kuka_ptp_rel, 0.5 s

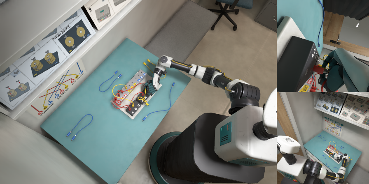R joints 8 41 80 111 -81 -158, 453 -294 62, 74 51 -44, -55 83 4, 0, tips 16 36 106, 18 57 108, 7 45 64, -10 42 57, -22 41 51. Torso joints 446. Base. Camera 442 261 1272, 4 -41 -91, -98 -20 5

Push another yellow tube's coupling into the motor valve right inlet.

PTP_REL {A1 1.62, A2 -1.35, A3 -4.11, A4 -1.15, A5 -1.68, A6 -2.43}
SET_ring({ring_x 0.2, ring_y 0.8, ring_z -1.0})
